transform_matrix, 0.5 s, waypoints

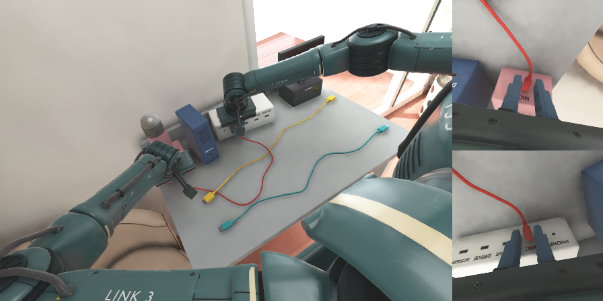R 597 64 52, 34 -7 -94, 21 98 0, 21. L 540 311 52, 49 -4 -87, 8 100 0, 21. Base. Camera 74 303 561, 65 -22 -73, -49 -85 -18
right matrix: -0.917 0.213 0.336 0.597 0.200 0.977 -0.072 0.064 -0.344 0.001 -0.939 0.052; gripper: 0.021
left matrix: -0.868 0.080 0.490 0.540 0.070 0.997 -0.038 0.311 -0.492 0.001 -0.871 0.052; gripper: 0.021
base: 0.000 0.000 0.000

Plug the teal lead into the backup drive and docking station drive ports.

right matrix: -0.851 0.433 0.298 0.546 0.405 0.901 -0.153 0.002 -0.335 -0.009 -0.942 0.084; gripper: 0.026
left matrix: -0.871 -0.139 0.472 0.487 -0.128 0.990 0.057 0.301 -0.475 -0.011 -0.880 0.072; gripper: 0.023
